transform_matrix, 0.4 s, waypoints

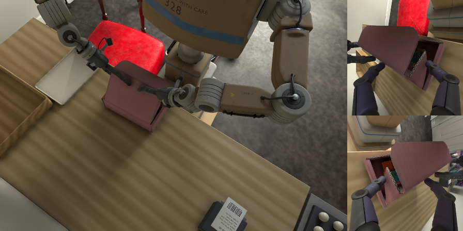R 347 -142 142, -10 65 -75, 25 75 61, 87, tips 0 -51 146, 0 52 147. L 349 -4 142, -11 -64 -76, -23 76 -61, 92, tips 0 54 146, 0 -54 146. Base. Camera 698 216 945, -37 -13 -92, -48 88 6
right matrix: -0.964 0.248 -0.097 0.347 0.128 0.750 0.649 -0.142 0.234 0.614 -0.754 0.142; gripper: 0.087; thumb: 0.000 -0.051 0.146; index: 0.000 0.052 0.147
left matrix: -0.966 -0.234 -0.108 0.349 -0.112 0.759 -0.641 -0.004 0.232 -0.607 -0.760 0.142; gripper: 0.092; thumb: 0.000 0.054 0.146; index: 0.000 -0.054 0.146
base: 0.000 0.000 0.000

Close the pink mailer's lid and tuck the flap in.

right matrix: -0.961 0.275 -0.006 0.348 0.215 0.763 0.609 -0.141 0.172 0.584 -0.793 0.140; gripper: 0.084; thumb: 0.000 -0.050 0.146; index: 0.000 0.051 0.147
left matrix: -0.980 -0.200 0.010 0.346 -0.140 0.649 -0.748 0.002 0.143 -0.734 -0.664 0.148; gripper: 0.091; thumb: 0.000 0.053 0.145; index: 0.000 -0.054 0.147
